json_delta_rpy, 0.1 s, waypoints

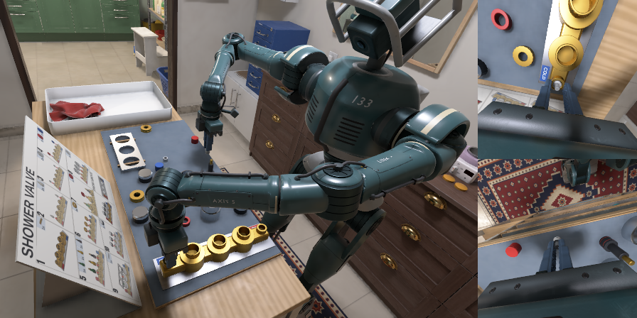R 308 -323 62, 0 1 -100, 6 100 1, 8. L 599 41 71, 0 0 -100, 6 100 0, 24. Base. Camera 738 408 649, -50 -63 -59, -83 54 13

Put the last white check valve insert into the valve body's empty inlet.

{"right": {"position": {"x": 4.2, "y": 13.9, "z": 61.0}, "grip": 0.00}, "left": {"position": {"x": -2.2, "y": 1.6, "z": 12.5}, "rotation": {"roll": 0.0, "pitch": -0.2, "yaw": 0.0}}, "base": {"forward": 0.3, "left": 0.2, "turn_left": 0.0}}
